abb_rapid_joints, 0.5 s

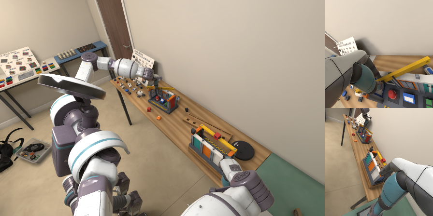R joints 71 122 -49 116 141 -56 -56, 430 -568 344, 0 0 -100, 71 70 0, 119, tips 21 -14 152, 30 130 154, 6 130 154. L joints 134 59 -119 111 53 -81 104, 746 379 168, 3 4 -100, -70 -71 -5, 0, tips 22 -45 154, 24 -72 155, 8 -54 93. Torso joints 441. Camera 105 -689 1065, 39 62 -68, 78 -61 -11
T_ROB_R: MoveAbsJ [71.5,122.3,-49.1,115.5,141.0,-56.5,-56.5], vmax, fine, tool0;
T_ROB_R: g_MoveTo 119.0;
T_ROB_R: Set_thumb [21.4,-13.7,151.9];
T_ROB_R: Set_index [29.9,129.7,153.6];
T_ROB_R: Set_middle [5.8,130.3,154.5];
T_ROB_L: MoveAbsJ [133.8,58.6,-118.6,110.7,53.2,-80.9,103.6], vmax, fine, tool0;
T_ROB_L: g_MoveTo 0.0;
T_ROB_L: Set_thumb [21.5,-44.8,153.7];
T_ROB_L: Set_index [24.3,-71.9,155.3];
T_ROB_L: Set_middle [8.2,-54.3,92.5];
Set_torso [440.8];

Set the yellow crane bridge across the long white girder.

T_ROB_R: MoveAbsJ [71.7,122.4,-49.1,115.5,141.1,-56.6,-56.6], vmax, fine, tool0;
T_ROB_R: Set_thumb [21.2,-13.5,151.9];
T_ROB_R: Set_index [30.0,129.5,153.6];
T_ROB_R: Set_middle [5.7,130.2,154.5];
T_ROB_L: MoveAbsJ [136.1,58.5,-119.7,111.0,54.5,-81.0,103.3], vmax, fine, tool0;
T_ROB_L: Set_thumb [24.5,-71.6,142.2];
T_ROB_L: Set_index [29.3,-45.6,143.5];
T_ROB_L: Set_middle [9.2,-53.8,85.5];
Set_torso [439.6];
